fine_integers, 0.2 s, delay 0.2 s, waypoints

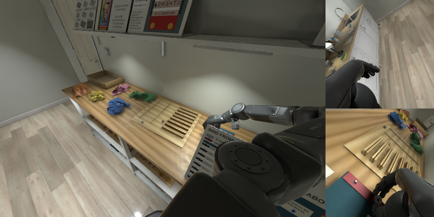R 179 -597 67, 0 0 -100, 94 33 0, 16, tips 13 31 124, 24 61 126, 6 64 125, -10 41 56, -22 41 51. L 275 381 344, 0 0 -100, -87 -50 0, 96, tips 15 12 123, 21 -106 124, 4 -106 125, -13 -107 122, -28 -104 102. Base. Head -43 39. Camera 51 -59 622, 57 -53 -62, -68 -73 0
17902,-59725,6724,-18132,-25629,-57,1617,1310,3148,12403,2443,6088,12563,616,6442,12524,-966,4073,5640,-2185,4120,5097,27473,38090,34391,-27197,15685,-15,9600,1507,1202,12308,2108,-10566,12423,399,-10619,12530,-1252,-10690,12154,-2813,-10437,10222,0,0,0,-7532,6726

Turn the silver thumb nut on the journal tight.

17911,-60008,6724,-9359,-30001,-71,2540,1310,2748,12403,2443,6688,12563,617,6704,12525,-966,4070,6140,-2185,4019,5497,27494,38054,34407,-27143,15775,-18,9600,1507,1201,12308,2108,-10565,12424,399,-10619,12530,-1252,-10690,12154,-2813,-10437,10222,17,3,1,-7506,6718
